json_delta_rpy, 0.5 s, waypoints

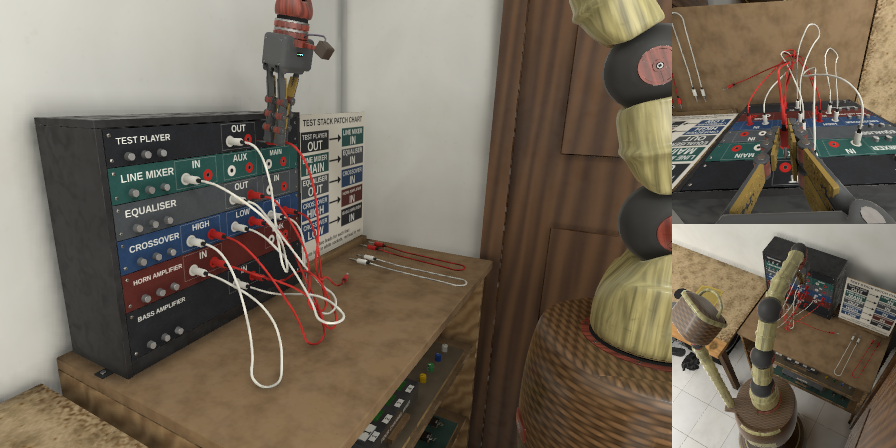R 672 -147 394, 17 -7 -98, 36 93 0, 12. Base. Camera 396 724 461, 18 -95 -27, -98 -18 0

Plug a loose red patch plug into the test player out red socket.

{"arm": {"position": {"x": 20.1, "y": -8.9, "z": 1.5}, "grip": 0.00}, "base": {"forward": 0.0, "left": -0.3, "turn_left": 0.0}}
